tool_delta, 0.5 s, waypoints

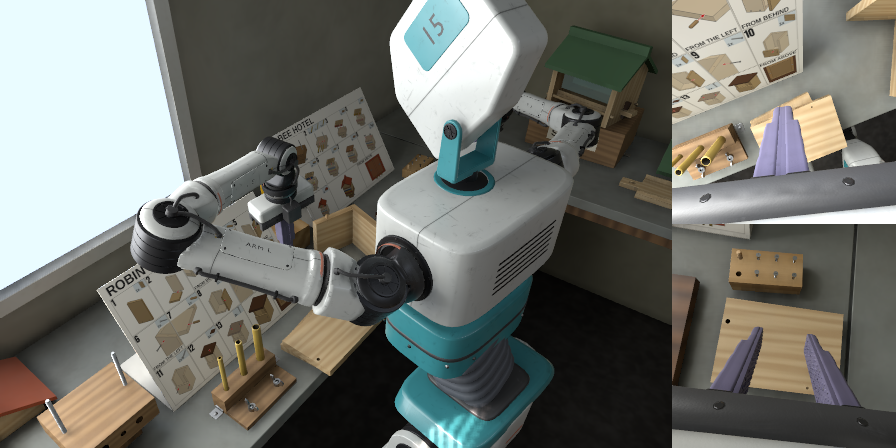R 398 884 1535, -40 87 30, 61 0 79, 51. L -115 754 900, 0 99 16, 77 -10 63, 0. Base. Camera 985, -1 61 79, 100 1 0

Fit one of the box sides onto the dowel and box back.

R491501560500500500500 L500500500500500500501 B500500500
